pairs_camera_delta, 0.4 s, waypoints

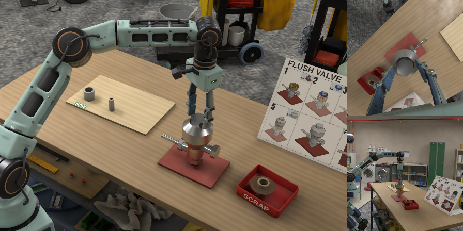R 77 0 1338, -5 78 62, -56 -54 63, 64. Base. Camera 1038, 5 -78 -62

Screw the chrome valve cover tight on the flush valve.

position x=+1 y=-1 z=-1 rotation rx=+2.1 ry=-34.4 rz=-27.3 | base forward=+0 left=+0 turn_left=+0.0
